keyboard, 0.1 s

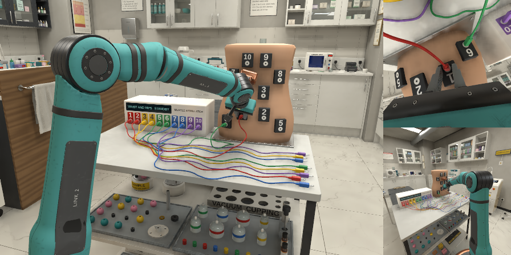R 208 281 1184, 19 62 76, -91 -18 37, 24. Camera 411, 0 27 96, 100 0 0

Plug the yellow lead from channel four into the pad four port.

> a1 r2 s1
